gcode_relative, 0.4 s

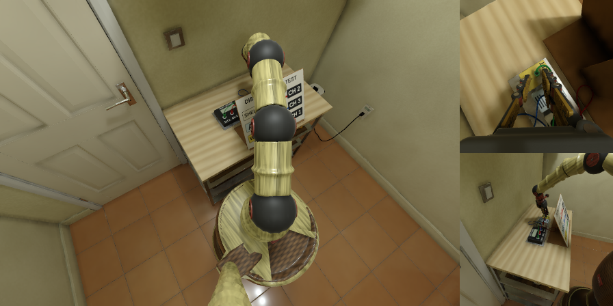R 590 -546 91, -25 -37 -90, -83 56 0, 28. Base. Camera 30 146 958, 35 -26 -90, -60 -80 0

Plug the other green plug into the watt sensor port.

G91 G1 X25.3 Y35.2 Z59.0 A0.0 B0.0 C0.0 S65.5
M100 (base) -0.1 0.0 -0.1
